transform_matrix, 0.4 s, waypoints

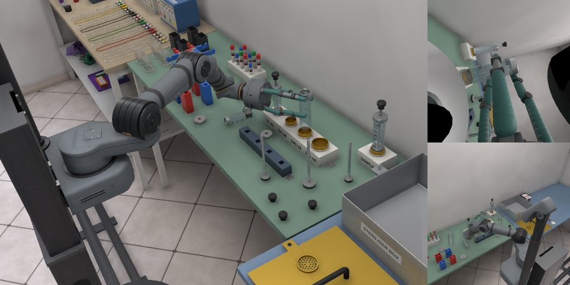R 738 -74 169, 49 -87 0, 44 25 86, 56. Base. Camera -49 -1159 1069, 31 73 -60, 87 -47 -13
matrix: 0.750 0.440 0.494 0.738 0.426 0.250 -0.869 -0.074 -0.506 0.863 0.000 0.169; gripper: 0.056
base: 0.000 0.000 0.000

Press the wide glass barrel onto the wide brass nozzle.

matrix: 0.806 0.325 0.495 0.726 0.460 0.183 -0.869 -0.079 -0.373 0.928 -0.002 0.151; gripper: 0.047
base: 0.000 -0.001 0.000
